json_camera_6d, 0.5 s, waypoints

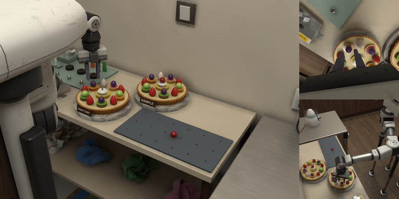R -228 -94 1364, -3 86 51, 93 -17 34, 29. Base. Camera 729, 3 -86 -51
{"arm": {"position": [-0.228, -0.094, 1.364], "rotation": [-0.375, -0.480, 0.793, 0.927, -0.168, 0.336], "gripper": 0.029}, "base": [0.000, 0.000, 0.000]}

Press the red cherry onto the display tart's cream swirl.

{"arm": {"position": [-0.152, -0.088, 1.295], "rotation": [-0.374, -0.480, 0.794, 0.927, -0.171, 0.334], "gripper": 0.032}, "base": [0.000, 0.000, 0.000]}
